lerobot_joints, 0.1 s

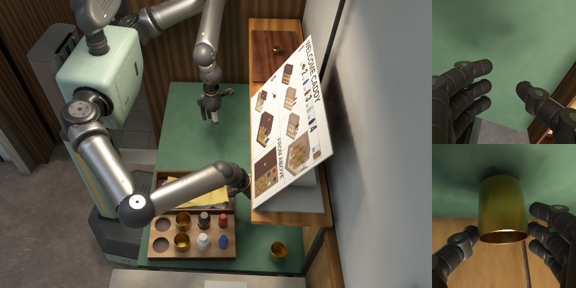R joints 81 48 -94 100 -44 -24 20, 677 -182 880, 58 23 -78, -35 94 1, 50, tips 0 -35 146, 23 35 147, 0 32 148, -23 35 147. L joints 116 23 -106 122 -72 17 -51, 414 66 972, 0 0 -100, 50 -87 0, 26, tips 0 22 145, 23 -21 147, 0 -21 147, -23 -21 146. Torso joints 702. Base. Camera 632 -901 2065, -13 61 -78, 98 20 0
{"right_j1.pos": 81.5, "right_j2.pos": 48.4, "right_j3.pos": -94.4, "right_j4.pos": 99.8, "right_j5.pos": -43.6, "right_j6.pos": -24.1, "right_j7.pos": 20.5, "right_grip.pos": 40, "right_thumb_x.pos": 0.0, "right_thumb_y.pos": -35.5, "right_thumb_z.pos": 145.5, "right_index_x.pos": 23.0, "right_index_y.pos": 35.0, "right_index_z.pos": 146.8, "right_middle_x.pos": 0.0, "right_middle_y.pos": 32.4, "right_middle_z.pos": 148.0, "right_ring_x.pos": -23.0, "right_ring_y.pos": 34.9, "right_ring_z.pos": 146.6, "left_j1.pos": 115.9, "left_j2.pos": 22.9, "left_j3.pos": -106.4, "left_j4.pos": 122.3, "left_j5.pos": -72.1, "left_j6.pos": 16.7, "left_j7.pos": -51.5, "left_grip.pos": 20, "left_thumb_x.pos": 0.0, "left_thumb_y.pos": 22.3, "left_thumb_z.pos": 144.9, "left_index_x.pos": 23.0, "left_index_y.pos": -21.0, "left_index_z.pos": 146.6, "left_middle_x.pos": 0.0, "left_middle_y.pos": -21.1, "left_middle_z.pos": 146.5, "left_ring_x.pos": -23.0, "left_ring_y.pos": -21.0, "left_ring_z.pos": 146.5, "t1.pos": 702.3, "forward.pos": 0.0, "left.pos": 0.0, "turn_left.pos": 0.0}

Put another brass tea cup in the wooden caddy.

{"right_j1.pos": 82.8, "right_j2.pos": 50.4, "right_j3.pos": -93.5, "right_j4.pos": 102.8, "right_j5.pos": -45.3, "right_j6.pos": -23.5, "right_j7.pos": 20.5, "right_grip.pos": 28, "right_thumb_x.pos": 0.0, "right_thumb_y.pos": -29.5, "right_thumb_z.pos": 144.7, "right_index_x.pos": 23.0, "right_index_y.pos": 34.6, "right_index_z.pos": 146.8, "right_middle_x.pos": 0.0, "right_middle_y.pos": 25.2, "right_middle_z.pos": 146.9, "right_ring_x.pos": -23.0, "right_ring_y.pos": 34.5, "right_ring_z.pos": 146.6, "left_j1.pos": 115.9, "left_j2.pos": 22.9, "left_j3.pos": -106.4, "left_j4.pos": 122.3, "left_j5.pos": -72.1, "left_j6.pos": 16.7, "left_j7.pos": -51.5, "left_grip.pos": 21, "left_thumb_x.pos": 0.0, "left_thumb_y.pos": 22.6, "left_thumb_z.pos": 144.9, "left_index_x.pos": 23.0, "left_index_y.pos": -20.9, "left_index_z.pos": 146.9, "left_middle_x.pos": 0.0, "left_middle_y.pos": -21.4, "left_middle_z.pos": 146.6, "left_ring_x.pos": -23.0, "left_ring_y.pos": -21.1, "left_ring_z.pos": 146.4, "t1.pos": 702.3, "forward.pos": 0.0, "left.pos": 0.1, "turn_left.pos": 0.0}
